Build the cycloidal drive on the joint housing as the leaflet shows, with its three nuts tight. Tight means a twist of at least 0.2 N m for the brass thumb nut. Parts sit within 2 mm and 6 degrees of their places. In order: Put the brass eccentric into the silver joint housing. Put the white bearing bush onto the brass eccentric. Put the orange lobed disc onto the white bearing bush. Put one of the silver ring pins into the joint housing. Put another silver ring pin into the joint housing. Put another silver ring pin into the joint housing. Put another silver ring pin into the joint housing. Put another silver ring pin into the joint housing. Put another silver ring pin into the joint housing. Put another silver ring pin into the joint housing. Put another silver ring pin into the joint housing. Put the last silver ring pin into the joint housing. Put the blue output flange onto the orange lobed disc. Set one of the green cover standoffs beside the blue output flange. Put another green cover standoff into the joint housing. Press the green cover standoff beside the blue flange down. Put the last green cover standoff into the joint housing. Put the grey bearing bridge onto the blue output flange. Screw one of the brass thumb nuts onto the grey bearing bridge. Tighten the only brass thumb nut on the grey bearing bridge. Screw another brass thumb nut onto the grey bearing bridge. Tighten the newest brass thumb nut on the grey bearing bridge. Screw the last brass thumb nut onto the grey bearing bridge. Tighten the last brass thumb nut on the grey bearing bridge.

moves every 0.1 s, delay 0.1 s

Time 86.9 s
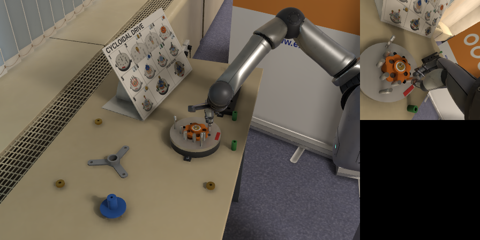C538 R529703509500600500495500600005t513530604i520547606m505547605r492536548e585622522

R501507499
R500508499
R500507500
R500506500
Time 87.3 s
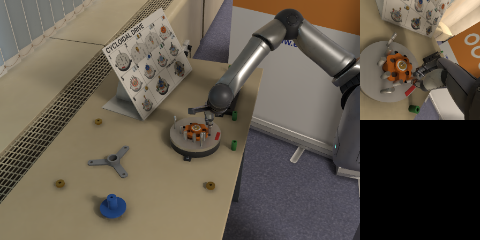C538 R529706509500600500495500600005t513530604i520547606m505547605r492536548e584624522

R500505499
R500504499
R500503499
hold
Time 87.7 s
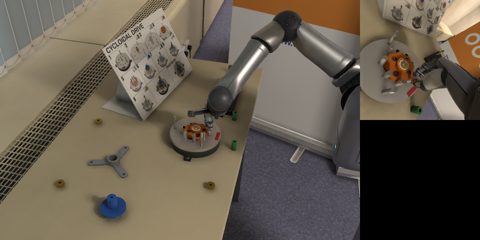C538 R529708509500600500495500600005t513530604i520547606m505547605r492536548e583625522

R501500499
hold
hold
hold
